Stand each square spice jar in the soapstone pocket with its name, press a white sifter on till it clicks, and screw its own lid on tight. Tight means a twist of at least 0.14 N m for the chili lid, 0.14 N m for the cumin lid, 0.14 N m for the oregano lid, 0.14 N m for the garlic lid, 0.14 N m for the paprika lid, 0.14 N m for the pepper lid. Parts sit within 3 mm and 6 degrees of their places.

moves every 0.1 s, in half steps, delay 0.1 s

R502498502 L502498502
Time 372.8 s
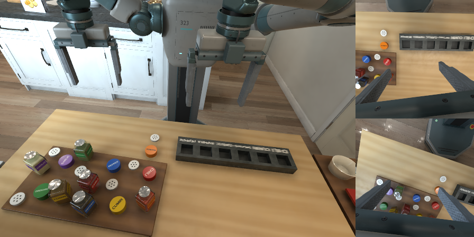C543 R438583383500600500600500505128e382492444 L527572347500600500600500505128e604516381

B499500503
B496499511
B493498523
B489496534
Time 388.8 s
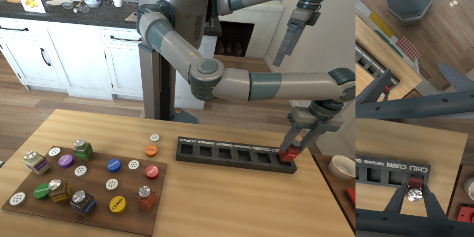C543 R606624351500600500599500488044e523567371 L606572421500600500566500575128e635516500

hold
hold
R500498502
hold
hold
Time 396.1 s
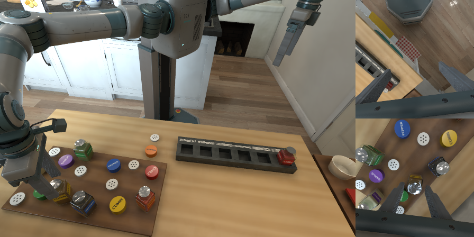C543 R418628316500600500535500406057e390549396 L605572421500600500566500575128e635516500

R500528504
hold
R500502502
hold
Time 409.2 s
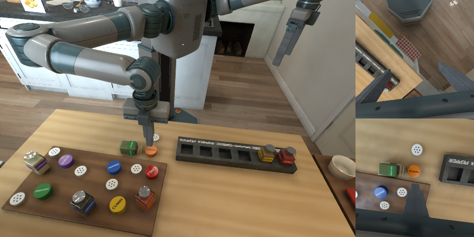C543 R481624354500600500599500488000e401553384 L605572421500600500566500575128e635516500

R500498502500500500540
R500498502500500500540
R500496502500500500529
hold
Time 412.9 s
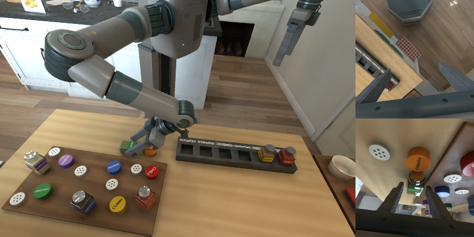C543 R460641363429570507490500400059e434551364 L605572421500600500566500575128e635516500

hold
hold
hold
R500498502500500500460
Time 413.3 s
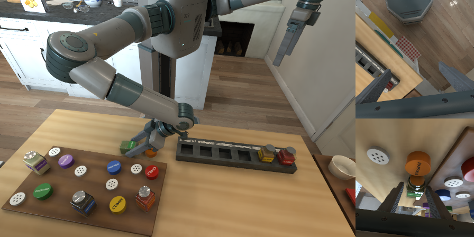C543 R460643363429571507490500400059e434552364 L605572421500600500566500575128e635516500

R500498502500500500460
R498498502500500500460
R498494502500500498490
R498480502498500492490
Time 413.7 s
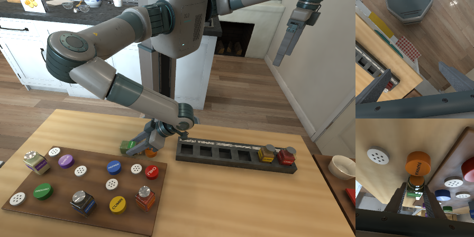C543 R460643363429571507490500400044e434552364 L605572421500600500566500575128e635516500

R500460502497500482490
R500446504497500468500
R498440504497500454500
R498456504494500442500
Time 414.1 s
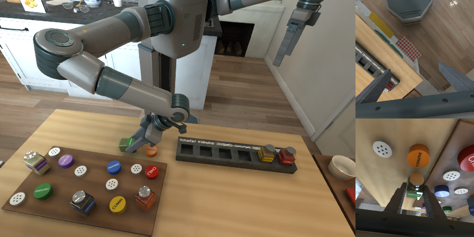C543 R460637363438578506490500400044e426551368 L605572421500600500566500575128e635516500

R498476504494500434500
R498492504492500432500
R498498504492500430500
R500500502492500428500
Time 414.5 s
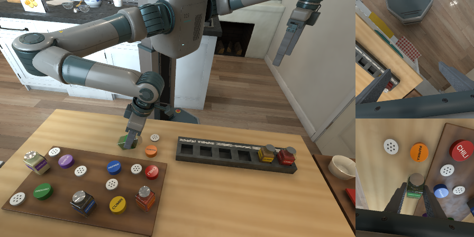C543 R460634364470595503491500400044e402560384 L605572421500600500566500575128e635516500

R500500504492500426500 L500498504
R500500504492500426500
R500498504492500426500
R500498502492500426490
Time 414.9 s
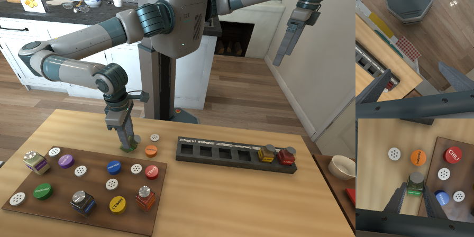C543 R460634364510599499491500400045e383575407 L605572421500600500566500575128e635516500

R500500502492502428460e468606641
R502500502492502430460
R502502504494500432490
R504508502494500440490
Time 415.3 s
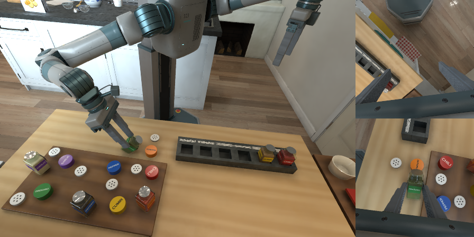C543 R460634364548588496490500400044e377590430 L605572421500600500566500575128e635516500

R504514502495500450490e510566574
R504526502497500468500e501530548
R504538502498500484500e493498526
R504540504500500496500e490484508
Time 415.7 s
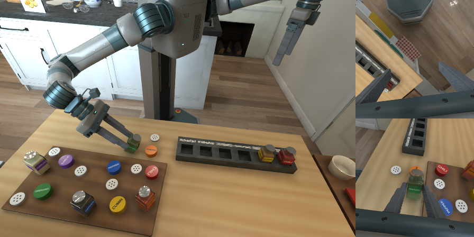C543 R460634364570571493491499400044e377602444 L605572421500600500566500575128e635516499

hold
hold
R502524504
R502520504
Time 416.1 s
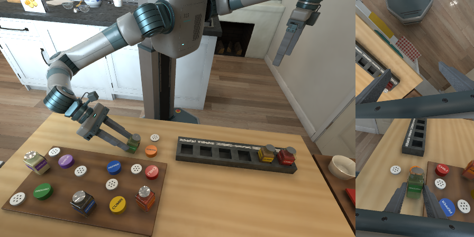C543 R460637364572569493491500400044e376600445 L605572421500600500566500575128e635516499

hold
R504516502
R502504502500500500500
R498494500500500494500
R494492500500500484500e502510516
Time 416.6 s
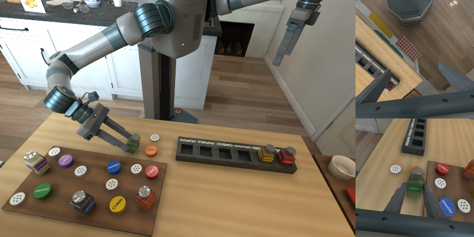C543 R460637364572569493490500400044e376600445 L605572421500600500566500575128e635516499

R490494502497500472500e501510524
R486496506497500462500e503516532
R484502506497500458500e507522532
R484506502497500458500e509524526
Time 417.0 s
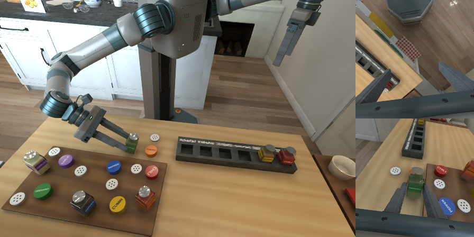C543 R459637364580559493491500400044e376602449 L606572421500600500566500575128e635516500

R486510502497500462500e508518516
R490510500497500474500e502508508
R494506502e498498502
R498502502498500494500e496494498
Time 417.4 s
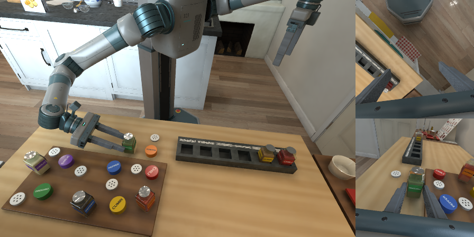C543 R456638364591541492491500400044e378605453 L605572421500600500566500575128e635516500

R498500502e498494498
hold
hold
hold
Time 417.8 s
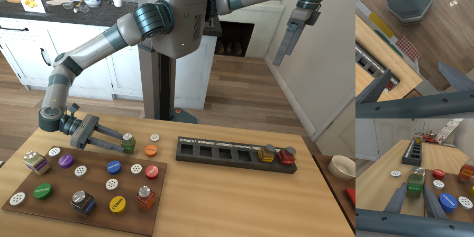C543 R456639364592539491491500400044e377604453 L605572421500600500566500575128e635516500

hold
hold
R500498502500500500513
hold
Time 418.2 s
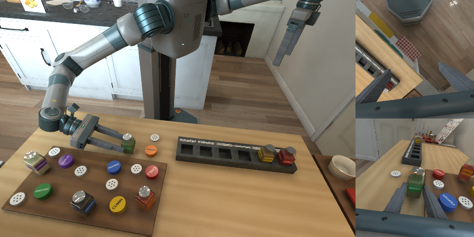C543 R456639364592538491491500400048e377604453 L605572421500600500566500575128e635516500

hold
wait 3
R500498504500500502500
R500498502500500510500e482462491
R502496502503500522500e467424479
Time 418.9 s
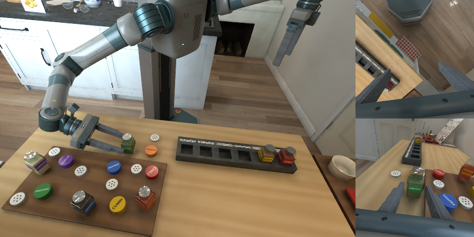C543 R456639364592539491490500400057e377604453 L605572421500600500566500575128e635516500

R504496502503500538500
R504494502506500552500
R506494502506500562500
R506494504506500566500
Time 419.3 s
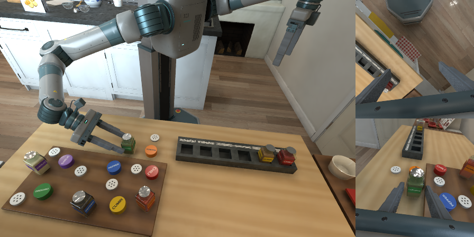C543 R456639364581558492490500400057e371590449 L605572421500600500566500575128e635516500

R508494504504500568500
R508494502504500568500e511374400
R508494502504500568500
R508494502506500568500
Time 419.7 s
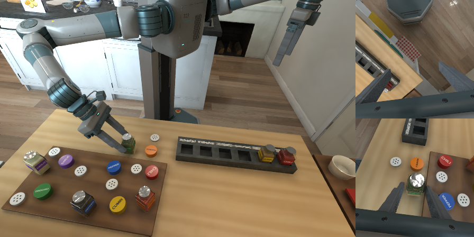C543 R457638364554584495491500400057e369565435 L605572421500600500566500575128e635516500

R506496500506500566500
R506494500504500562500
R504494500504500554500
R504494502503500546500
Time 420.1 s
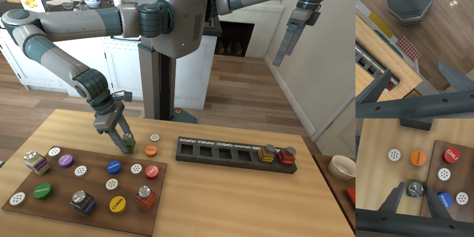C543 R458638364522598498491500400057e376554417 L605572421500600500566500575128e635516500

R502496502503500536500
R502496502501500526500
R502496502500500516500
hold
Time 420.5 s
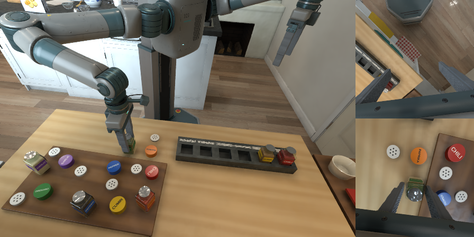C543 R459637364503600500491500400057e383552404 L605572421500600500566500575128e635516500

R500498502
hold
hold
hold
R500498502500500500460
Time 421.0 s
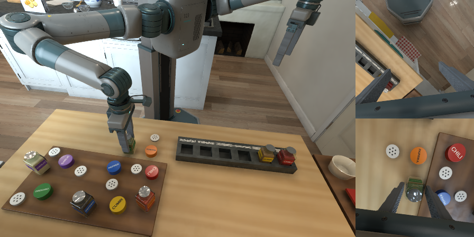C543 R459637364500600500491500400057e385552402 L605572421500600500566500575128e635516500

R500498502500500500460
R500498502500500500460
R500496502500500500490
R500494504500500500490
R504476504500500500490
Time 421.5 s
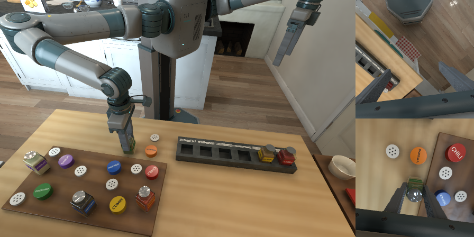C543 R459637363500600500491500400044e385552402 L605572421500600500566500575128e635516500

R514454504e506510492
R550434499500496500500
R592428495500490500500
R630442492500474500500
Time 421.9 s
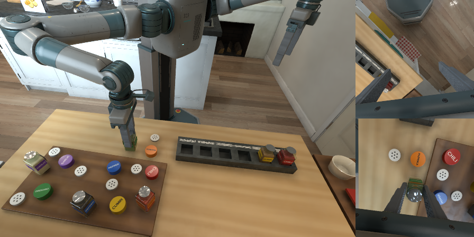C543 R463631363500600500492500400044e385553401 L605572421500600500566500575128e635516500

R654458491500458502500
R668476491500442500500
R672486491498432500500
R674494491500426498500
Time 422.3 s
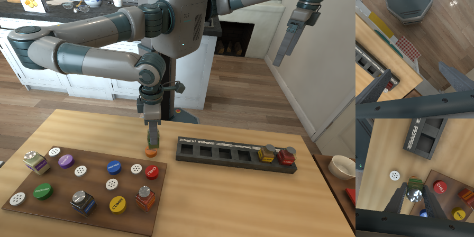C543 R487624361499600501515501401044e402555383 L606572421500600500566500575128e635516500

R674496491500424498500
R676498491500424498500e668510417
R676498493498424498500e674504429
R676498491498424498500
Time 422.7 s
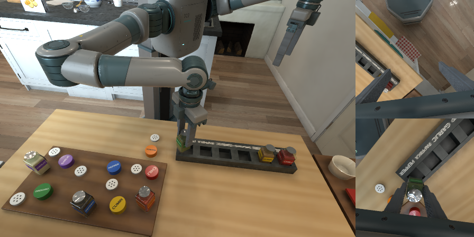C543 R515624359500600501554501416044e427557367 L605572421500600500566500575128e635516500

R674498491498424498500
R674496491498424498500
R672498491498424498500
R662498491498426498500
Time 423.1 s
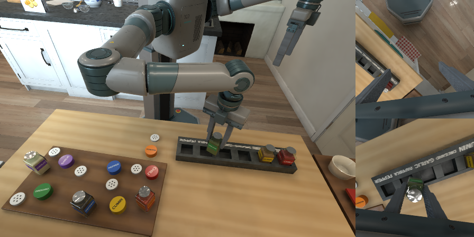C543 R543625357499600501584501446044e455557359 L605572421500600500566500575128e635516500

R648498494498428498500
R618498494498440498500
R586496495498456498500
R550496497498474498500
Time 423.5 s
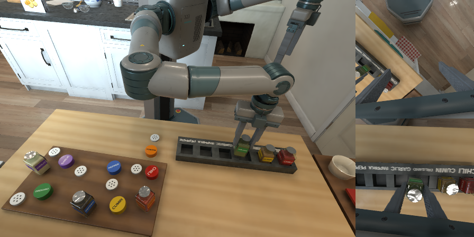C543 R566625356499600500598501481044e479558358 L606572421500600500566500575128e635516500

hold
hold
hold
hold
R500506504
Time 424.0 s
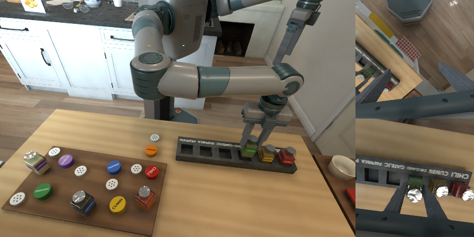C543 R570625355500600500599500489044e485558358 L605572421500600500566500575128e635516500

R502514506
R500524506
R500528504
R500534504500500500500
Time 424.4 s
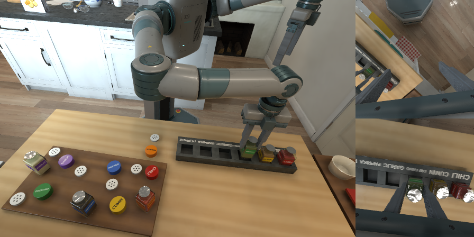C543 R570627355500600500599500489044e485559358 L605572421500600500566500575128e635516500

R500536502
R500532502
R500522502
R500512504
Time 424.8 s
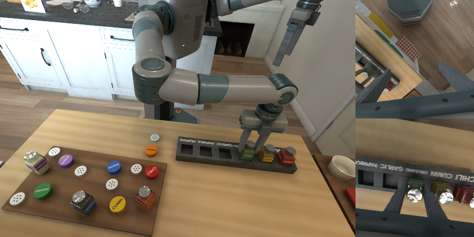C543 R570633355500600500599500489044e485562358 L605572421500600500566500575128e635516500

hold
hold
hold
R500500502500500500513
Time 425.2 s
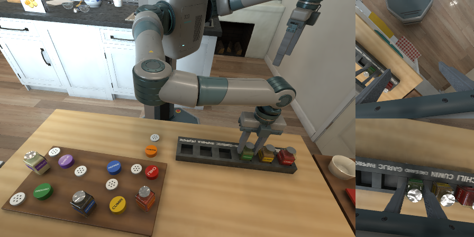C543 R570635355500600500599500489044e485563358 L605572421500600500566500575128e635516500

hold
hold
hold
R498484502
R498462502
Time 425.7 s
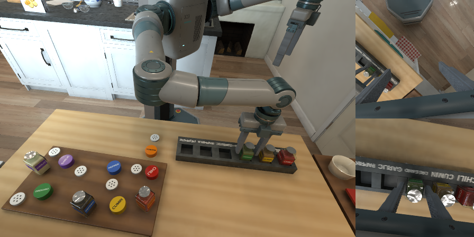C543 R571635355500600500599500489057e485563358 L605572421500600500566500575128e635516500

R498426502e504462500
R496390504
R470380501500502500500
R424400496500504500500
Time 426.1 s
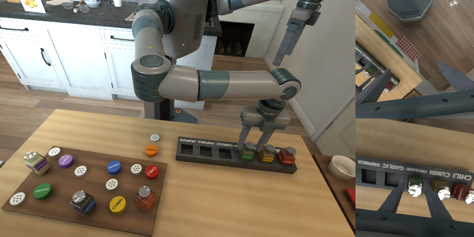C543 R570626355500600500599500489057e485558358 L605572421500600500566500575128e635515500

R378434492500506500500
R346468489500508502500
R330488487500508502500
R326500489502510502500
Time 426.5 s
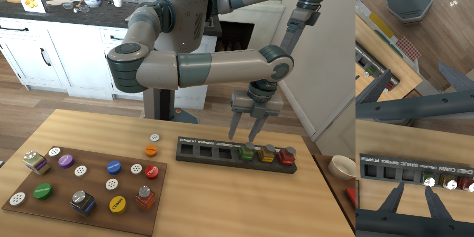C543 R555614354501600499599499486057e470553357 L605572421500600500566500575128e635515500

R324504489502510502500
R324506489502510502500
R324506487500508502500
R324506487500508502500
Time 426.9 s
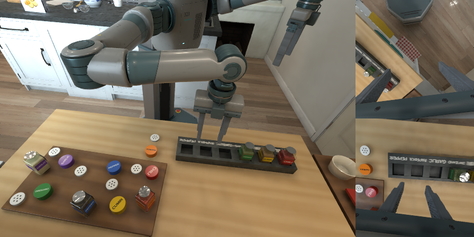C543 R527614351500600500598500481057e443554361 L605572421500600500566500575128e636515500

R324506487500508500500
R326506489500510500500e356506578
R326506489500510502500e365506586
R326506489500510502500e375504590
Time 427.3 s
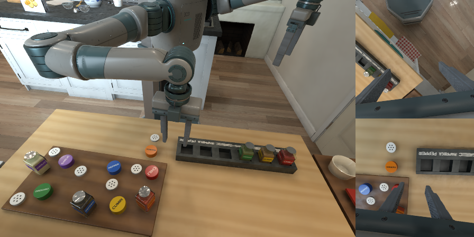C543 R499615349501600500597499476057e417554373 L605572421500600500566500575128e636515500

R326504487500508502500e383502596
R324504487500508502500e391502599 Le498506496
R324504489500510502500e401502599
R324504489500510500500e413502601
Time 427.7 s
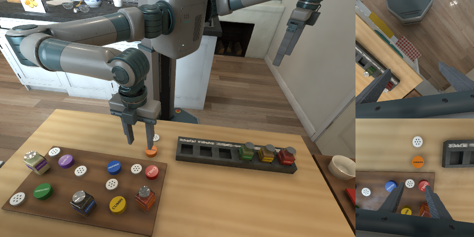C543 R471617347500600500596500472057e396554388 L605572421500600500566500575128e635516500

R326506489500510500500e423502596
R326506489500508500500e433502592
R326506487500508502500e445500586
R324506487500508502500e452500579
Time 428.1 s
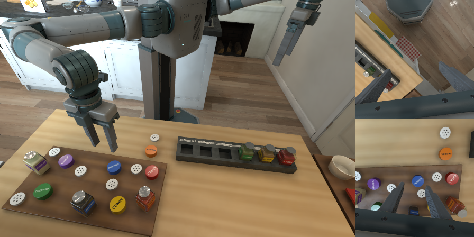C543 R443618344501600500594499466057e383555405 L605572421500600500566500575128e635516500

R324506487500510502500e460500571
R324506487500510502500e468500563
R330504489498510502500e475500549
R342504491498510502500e481500539
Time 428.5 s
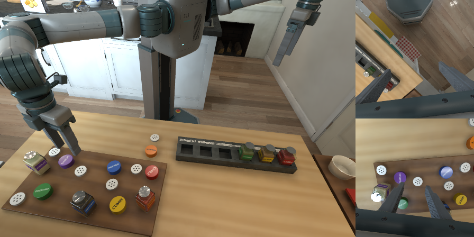C543 R415619342501600501592499462057e375555417 L605572421500600500566500575128e635516500

R366502492498508502500e489500526
R398502493498506502500
R432500496498506502500
R462498499
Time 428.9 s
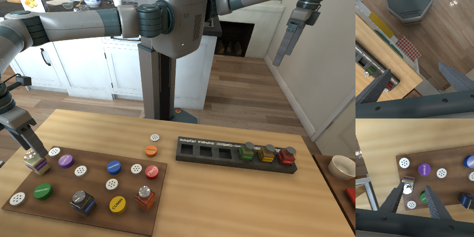C543 R392620340501600500591499458057e373555423 L605572421500600500566500575128e635516500

R484498500
hold
hold
hold
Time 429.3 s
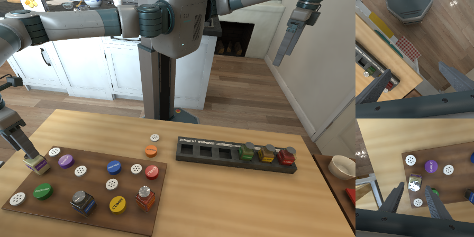C543 R387620340500600500590500456057e372555424 L605572421500600500566500575128e635516500

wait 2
R500514502
R500532502
R500556502
R500568502e504518492
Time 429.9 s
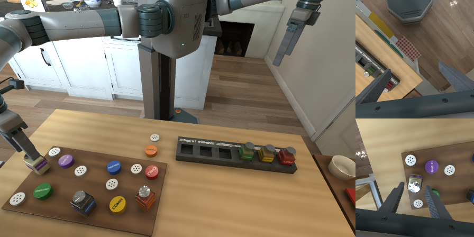C543 R387623340500600500590500456057e373555424 L605572421500600500566500575128e635516500

R500564502e504518490
R500550502e504514490
R500528502e502508496
Re502506496
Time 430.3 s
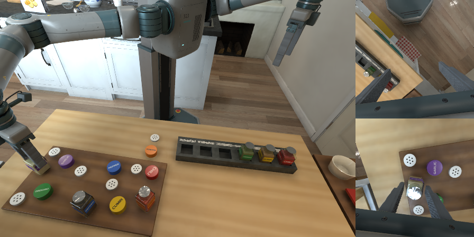C543 R388633340500600500590500456057e373557423 L605572421500600500566500575128e635516500

R500502504500500500500
hold
hold
hold
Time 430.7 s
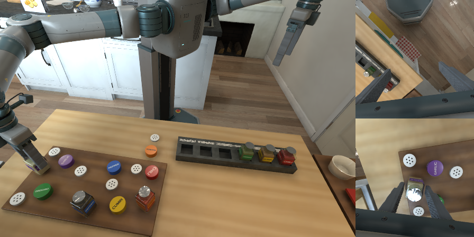C543 R388635340500600500590500456057e373558423 L605572421500600500566500575128e635516500

R500498502500500500460
R500498502500500500460
R500498502500500500460
R500496502500500500490
R500494502500500500490
R504474504500500500490
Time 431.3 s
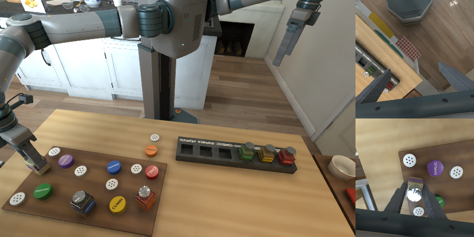C543 R388635340500600500590500456044e373558423 L605572421500600500566500575128e635516500

R512450504
R542426509
R578416512500498500500e504486490
R621426516500494500500e509492478
